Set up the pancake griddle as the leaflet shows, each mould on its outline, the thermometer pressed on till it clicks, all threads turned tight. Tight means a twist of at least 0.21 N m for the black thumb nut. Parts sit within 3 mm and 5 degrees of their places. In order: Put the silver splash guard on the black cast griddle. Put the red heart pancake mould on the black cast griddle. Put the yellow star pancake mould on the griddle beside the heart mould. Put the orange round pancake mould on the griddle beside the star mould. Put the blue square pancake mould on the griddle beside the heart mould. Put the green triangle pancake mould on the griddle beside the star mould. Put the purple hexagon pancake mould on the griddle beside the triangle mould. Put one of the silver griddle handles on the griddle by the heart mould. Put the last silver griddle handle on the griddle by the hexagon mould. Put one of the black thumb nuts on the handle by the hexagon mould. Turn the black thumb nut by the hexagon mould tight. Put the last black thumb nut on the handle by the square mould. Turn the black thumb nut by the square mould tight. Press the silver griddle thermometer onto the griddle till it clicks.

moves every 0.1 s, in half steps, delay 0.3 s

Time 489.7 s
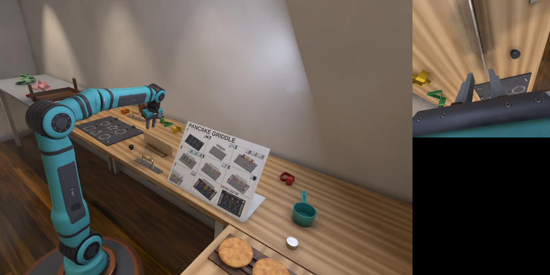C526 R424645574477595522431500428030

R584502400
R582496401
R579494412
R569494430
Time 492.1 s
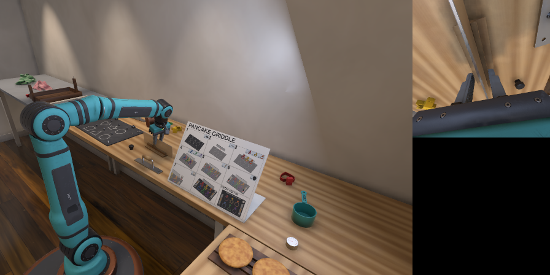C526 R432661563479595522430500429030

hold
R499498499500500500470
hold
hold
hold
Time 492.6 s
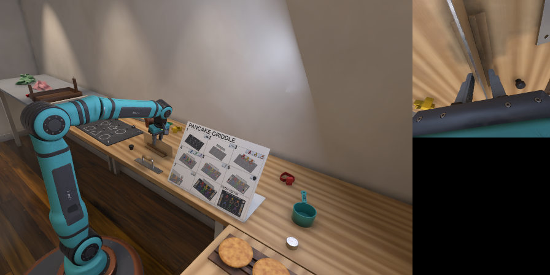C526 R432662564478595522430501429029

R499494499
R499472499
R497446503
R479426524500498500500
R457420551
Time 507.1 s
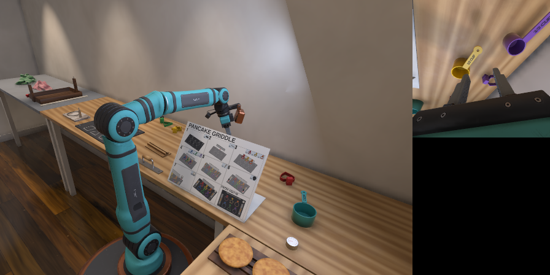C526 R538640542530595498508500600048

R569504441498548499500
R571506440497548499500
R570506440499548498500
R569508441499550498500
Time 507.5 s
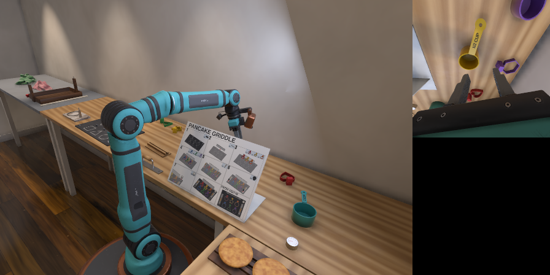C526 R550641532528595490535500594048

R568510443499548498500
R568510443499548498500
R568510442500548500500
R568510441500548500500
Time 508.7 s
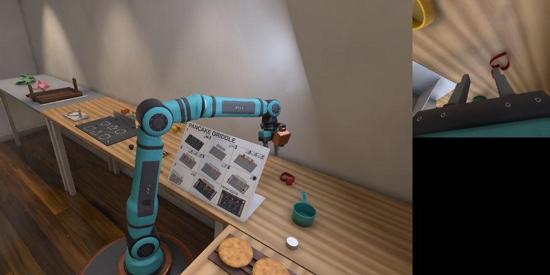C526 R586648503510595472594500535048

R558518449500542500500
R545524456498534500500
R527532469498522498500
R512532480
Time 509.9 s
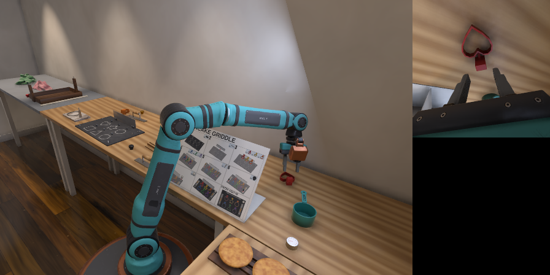C526 R603657488498595469600500494048

hold
hold
hold
hold
R498520494500504500500
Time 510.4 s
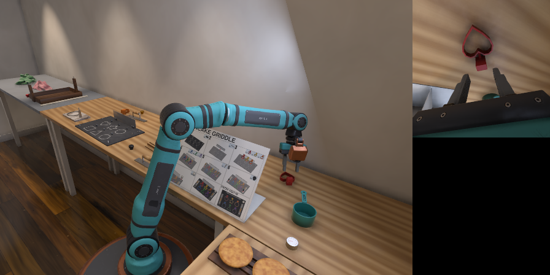C526 R603657489498595469600500494048

R499542488500506500500
R499556486
R499554486
R497540488
R497530490
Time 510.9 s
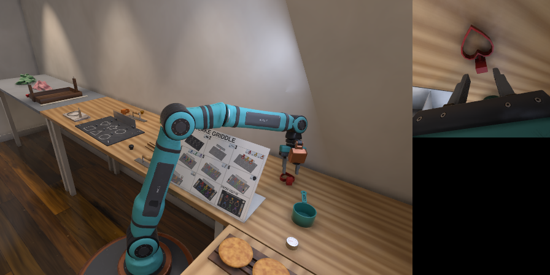C526 R603662487497595469600500492048

hold
hold
hold
hold
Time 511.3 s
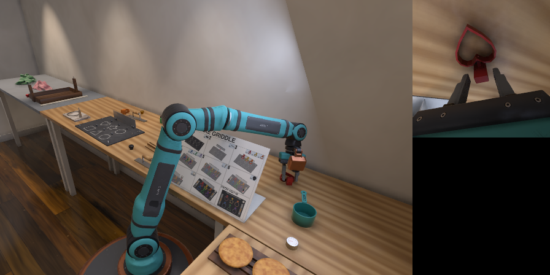C526 R603669486497595469600500492048

R498498500500500500460
R498498500500500500460
R498498500500500500460
hold
R496484500
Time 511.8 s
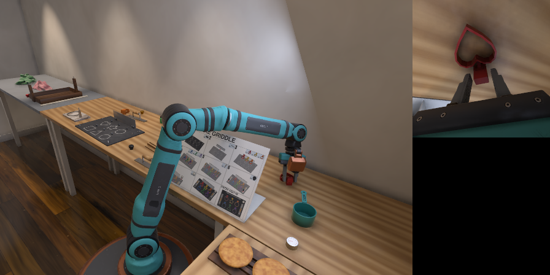C526 R603669486497595469600500492025

R496462498
R492430499
R488400497
R484380495
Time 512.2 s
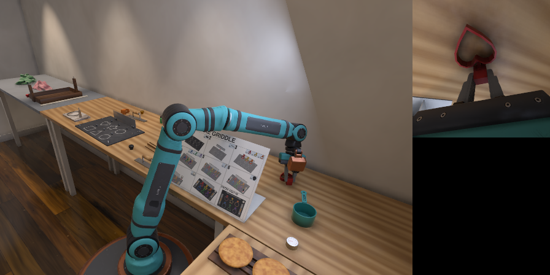C526 R603667486497595469600500492025

R480370496
R475368494
R473370494
R459380491
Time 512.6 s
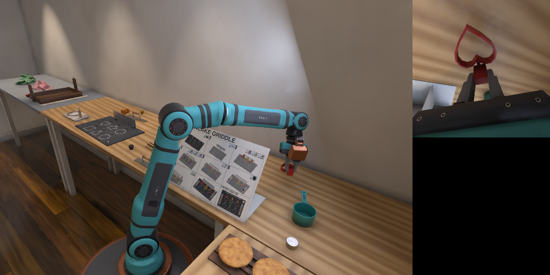C526 R601649485497595469600500492025

R439396487
R426410484
R428418484
R443426487
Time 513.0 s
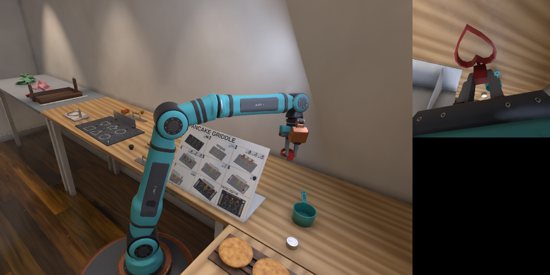C526 R595629484497595469600500492025

R459440491
R475458494
hold
R494490499
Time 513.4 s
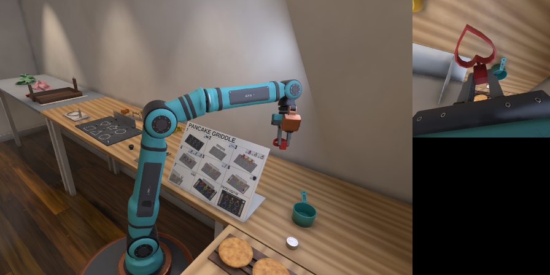C526 R585616482497595469600500492025

hold
R496496500
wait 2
B499505500
B498514500
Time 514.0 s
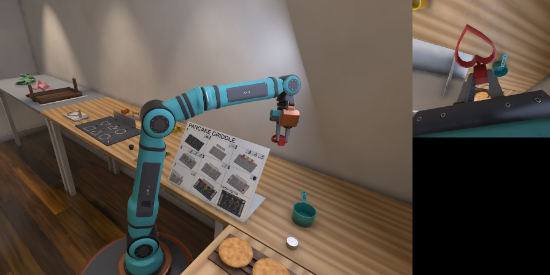C526 R584614482497595469600500492025

B496524500
R494496501500500498500 B495534500
B494543500
B492551500
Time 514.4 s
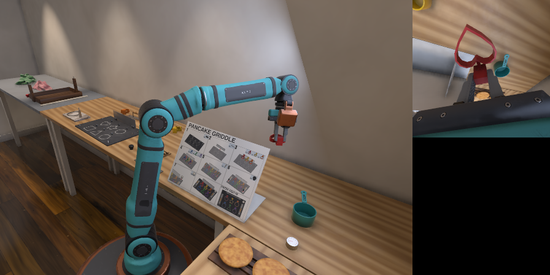C526 R579614484497595469600501492025

B491558500
B490564500
B490568500
B489570500
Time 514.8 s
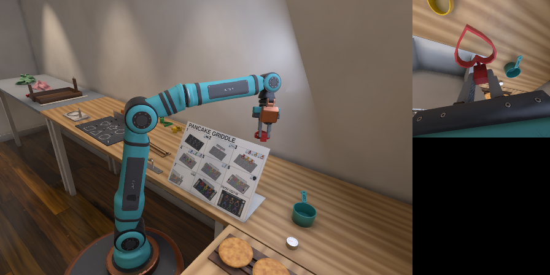C526 R560614493497595469600500491025

B489570500
B489569500
B490567500
B491564500
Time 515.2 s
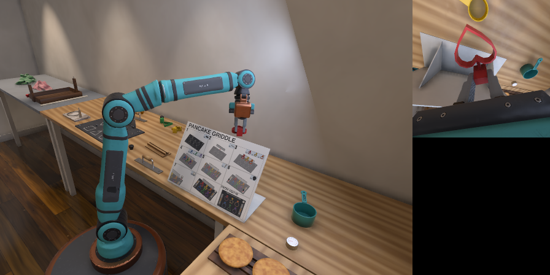C526 R534614506497595469600500491025

B491559500
B492552500
R498496498 B493544500
B495535500
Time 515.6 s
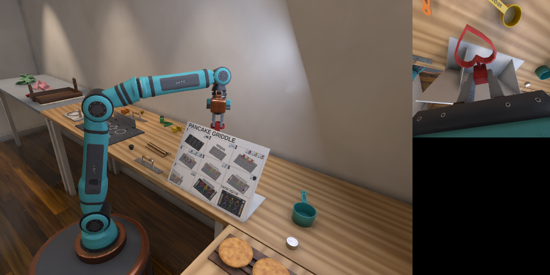C526 R510614519497595469600500491025

B496526500
B498516500
hold
hold
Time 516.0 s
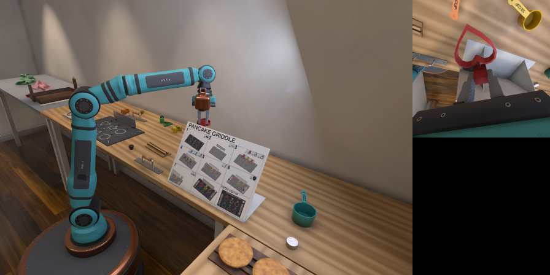C526 R496614526497595469600500491025

hold
hold
hold
R475498518500490500500
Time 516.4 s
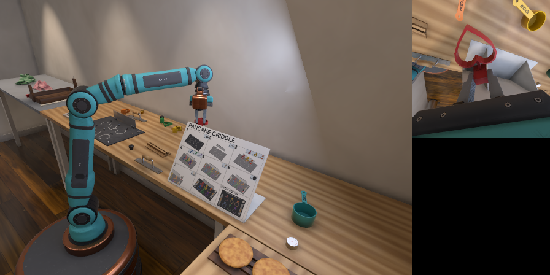C526 R495614526497595469600500491025

R453498536500480500500
R422498560500468500500
R403498576500460500500
R393500585502454500500
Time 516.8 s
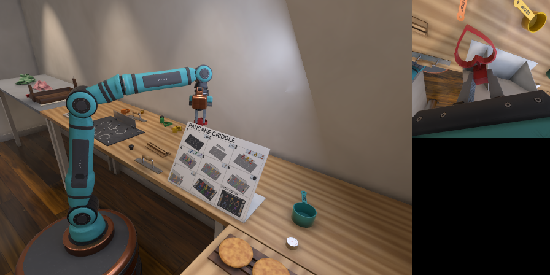C526 R493614529498595469600500496025

R389502590502452500500
R388502591502450500500
R388500591502452500500
R388500590502452501500
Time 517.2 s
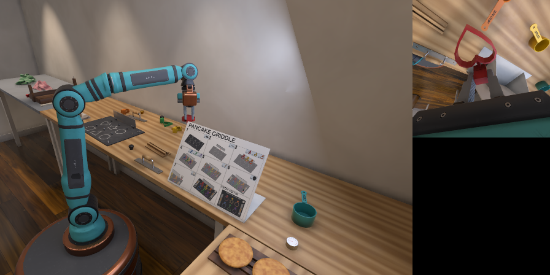C526 R476614542507595469598500521025

R389500591502452501500
R388500592502450501500
R388498594502450501500
R388498592502452501500
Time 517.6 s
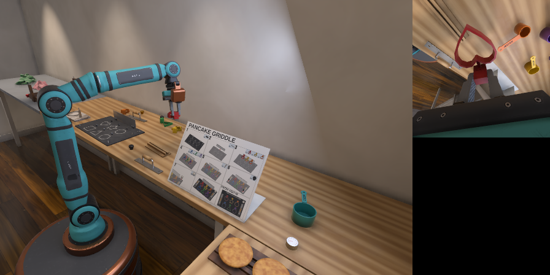C526 R458615558515595472588500548025

R387498593502452501500
R389498591502452501500
R388498592501450501500
R387500592501450502500
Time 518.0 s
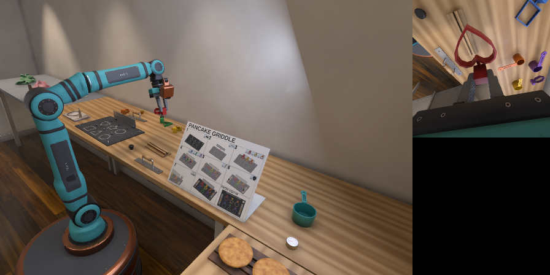C526 R439615574523595477571500571025

R388498594501452502500
R386498593501452502500
R387498593502452504500
R386504593502450504500
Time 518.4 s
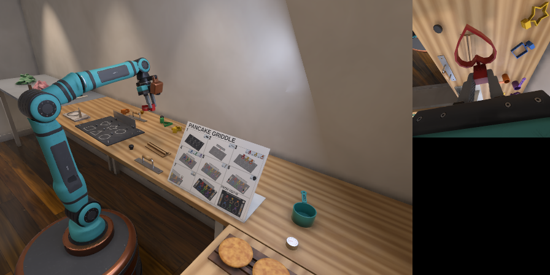C526 R420615589528595484547500588025

R387508593503450501500
R387514593502452501500
R389518593502452502500
R389526592500452502500
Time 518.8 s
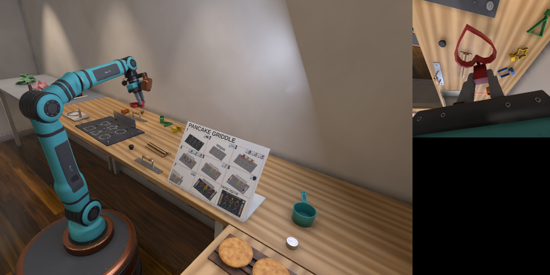C526 R401616605531595493520501598025

R390532592500452502500
R390540591502454502500
R391544588502454502500
R394552588502454502500
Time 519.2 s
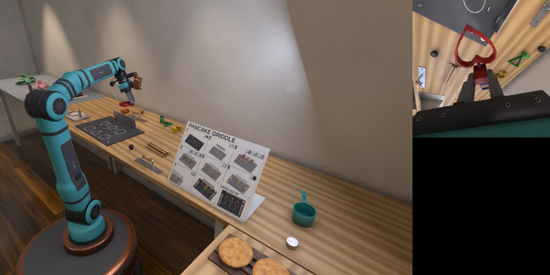C526 R383620621532595501492501600025

R396558584502456502500
R397566583501456502500
R399570581501458503500
R401574579501458503500
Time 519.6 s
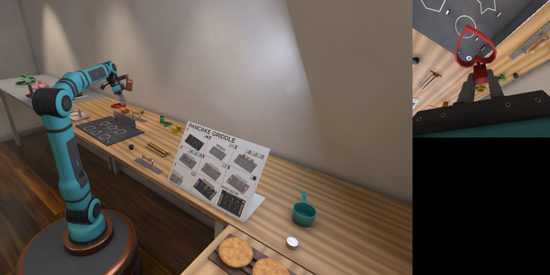C526 R365628636530595510466501594025

R404574579501458503500
R403576578501458503500
R405576576502460501500
R412576569502464501500
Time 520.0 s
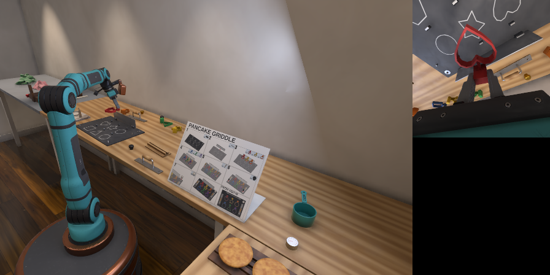C526 R348641649526595517444501583025

R426574558502468501500
R451568539
R477556519501488501500
R493536507
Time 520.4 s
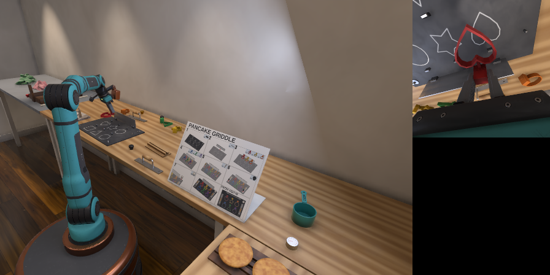C526 R333654662522595522427501569025

hold
hold
hold
hold
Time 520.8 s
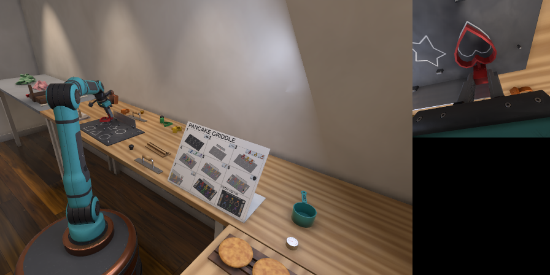C526 R330662664520595524424500565025

hold
hold
R503498497
hold
hold
R502496496
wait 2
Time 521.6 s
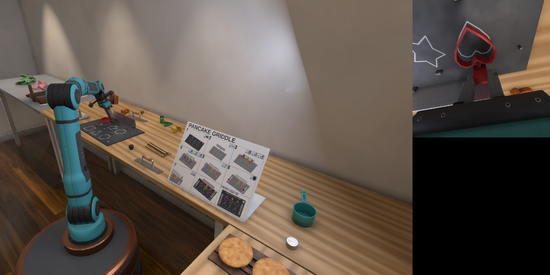C526 R330662664520595524424500565025

R499498496
R499500496498502501500
R500504494
R502510496
R500516497
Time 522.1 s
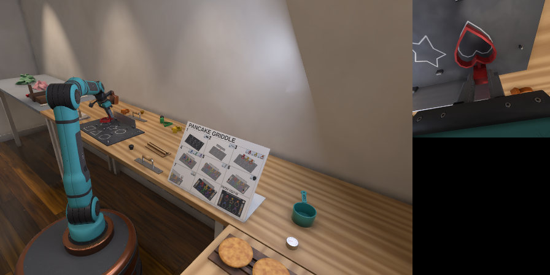C526 R330662664520595523424500565025

R500520497
R500516497
R500512497
R500506497
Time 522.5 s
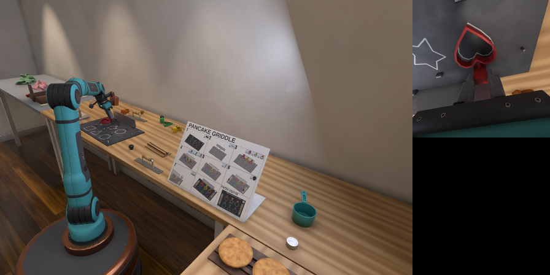C526 R330665664520595523425500566025

hold
hold
hold
hold
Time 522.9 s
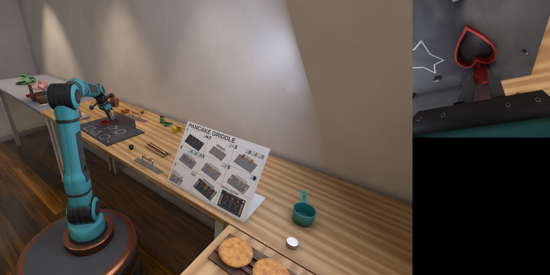C526 R330667664520595523424500566025

hold
R499498496
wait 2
R500500497500500500515
hold
R500498497
hold
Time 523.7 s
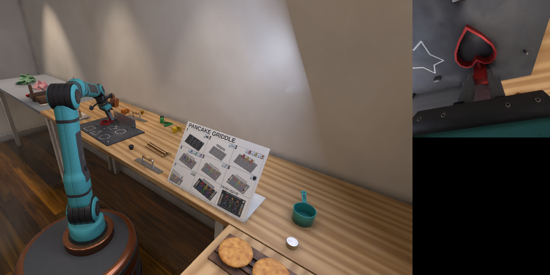C526 R330667664520595523424500565031

R499482496
R495460491
R505432485502502499500
R527410476502508499500
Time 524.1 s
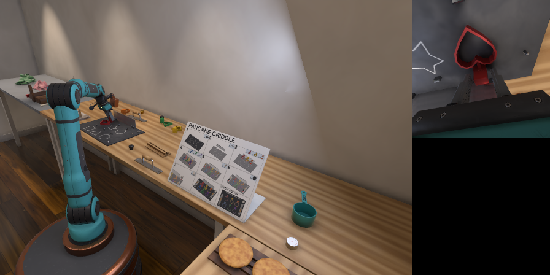C526 R330667664520595523424500566040

R560406472505516496500
R593422466506526495500
R616444463507532493500
R629464461507534493500
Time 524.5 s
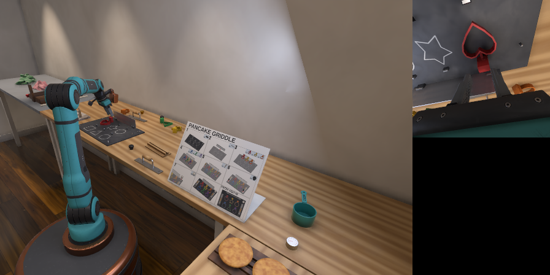C526 R333654661522595523427500568040

R635478460505536491500
R636484459506536489500
R637488458505536489500
R637490458505536489500
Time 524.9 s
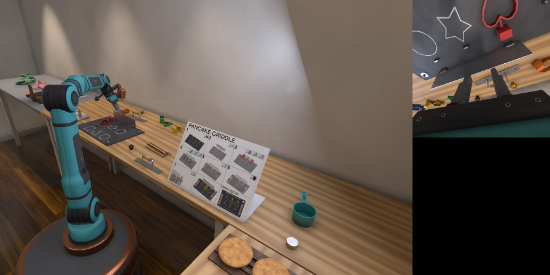C526 R354647655529593522441500581040

R638492457504536489500
R638494458504536488500
R638496456503536488500
R637496456502536488500
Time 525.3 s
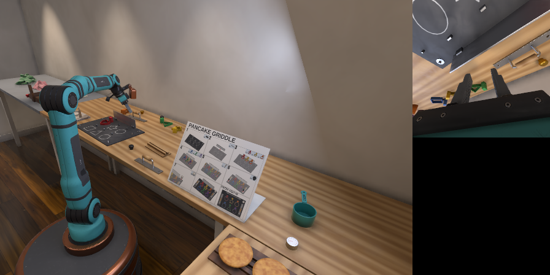C526 R377645648539591517459500591040

R636498456502536488500
R636498456501536488500
R636500455501538488500
R637502455500538488500
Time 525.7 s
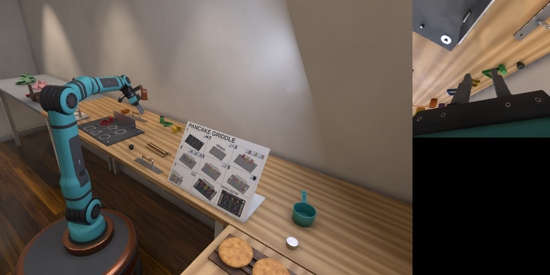C526 R400645641547588510479500598040

R637506456499536486500
R634512456499536486500
R626522457500534488500
R610536462499530490500
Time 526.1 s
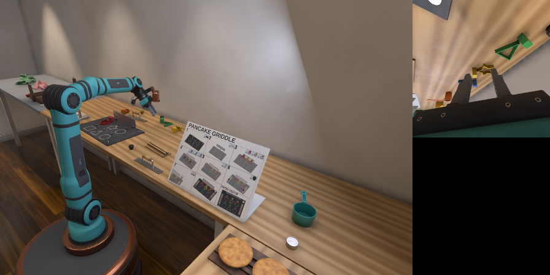C526 R423645634553585499501500600040

R585542470499520492500
R558546481499512494500
R533534490
R515520495
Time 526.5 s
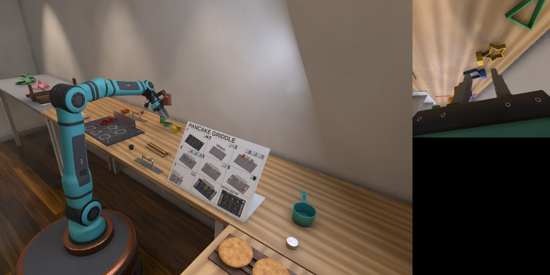C526 R442650628557582490518500598040

hold
hold
hold
hold
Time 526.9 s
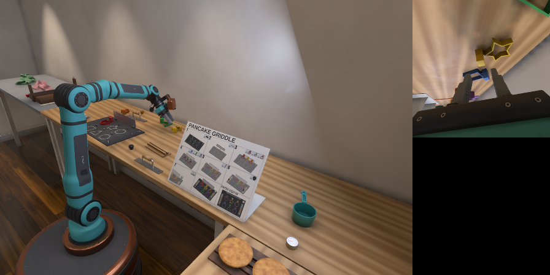C526 R446655627558581488521500598040

hold
hold
R498498498
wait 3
R506512499
R514528497
R522544497498500500500
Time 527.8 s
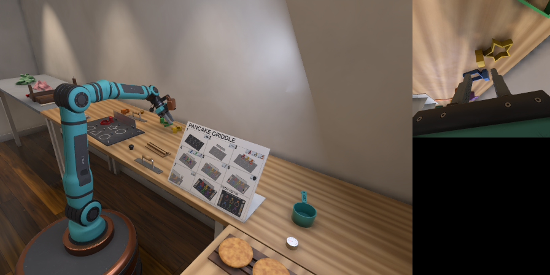C526 R446655627558581488520500598040

R523550495
R522544495
R517534492
R511522496
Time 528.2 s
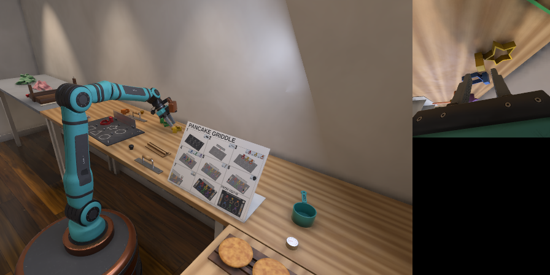C526 R449662627557581487520501598040

R507514496
R504508497
hold
hold
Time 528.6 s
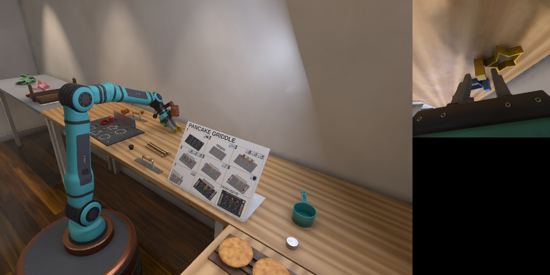C526 R452667626557581487520501598040

hold
R500498500500500500460
hold
hold
